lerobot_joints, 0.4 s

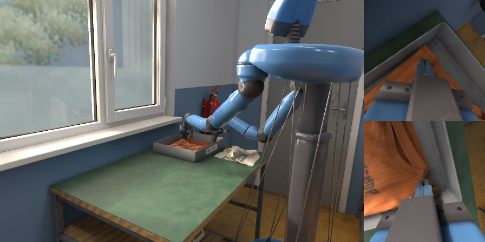R joints -17 23 92 -2 -99 5, 601 -65 47, 27 5 -96, 20 -98 0, 4. L joints -12 46 45 9 -54 -17, 800 41 47, 57 -24 -79, -43 -90 -3, 4. Torso joints 616. Base. Camera -673 1166 546, 79 -59 -20, -59 -80 2
{"right_j1.pos": -16.8, "right_j2.pos": 23.3, "right_j3.pos": 91.6, "right_j4.pos": -1.5, "right_j5.pos": -99.2, "right_j6.pos": 4.9, "right_grip.pos": 4, "left_j1.pos": -11.6, "left_j2.pos": 46.1, "left_j3.pos": 45.0, "left_j4.pos": 8.6, "left_j5.pos": -53.8, "left_j6.pos": -17.3, "left_grip.pos": 4, "t1.pos": 616.3, "forward.pos": 0.0, "left.pos": 0.0, "turn_left.pos": 0.0}

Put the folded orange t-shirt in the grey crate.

{"right_j1.pos": -17.0, "right_j2.pos": 22.5, "right_j3.pos": 95.2, "right_j4.pos": -1.4, "right_j5.pos": -99.6, "right_j6.pos": 3.9, "right_grip.pos": 0, "left_j1.pos": -11.3, "left_j2.pos": 45.7, "left_j3.pos": 48.4, "left_j4.pos": 8.4, "left_j5.pos": -56.8, "left_j6.pos": -17.0, "left_grip.pos": 5, "t1.pos": 616.3, "forward.pos": 0.1, "left.pos": 0.1, "turn_left.pos": 0.0}
